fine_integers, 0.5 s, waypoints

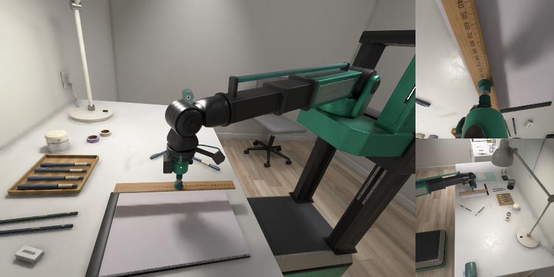R 729 285 798, 0 0 -100, -1 100 0, 0. Camera 766 670 1146, -22 -86 -45, -98 18 13
72930,28491,79786,-219,31393,-18,0

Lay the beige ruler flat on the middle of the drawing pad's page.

72065,34933,75979,-541,31387,-31,0
